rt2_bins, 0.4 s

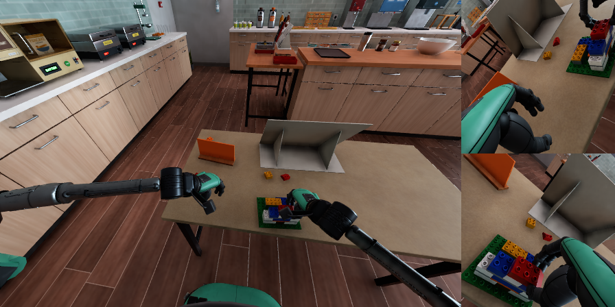R 404 -170 813, 6 4 -100, 100 6 6, 26, tips 15 25 124, 24 66 125, 7 66 125, -10 43 56, -22 42 51. L 399 113 846, 1 1 -100, -86 51 0, 39, tips 15 -20 124, 24 -74 125, 6 -74 125, -10 -40 66, -21 -39 60. Base. Head 7 40. Camera 117 11 1351, 71 9 -70, 12 -99 -1

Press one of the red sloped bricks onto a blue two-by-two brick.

0 128 128 130 128 128 128 170 127 117 131 129 136 129 128 135 130 128 128 128 128 128 128 128 128 128 128 128 128 152 128 128 128 128 128 128 128 128 128 128 128 128 128 128 128 128 128 128 128 128
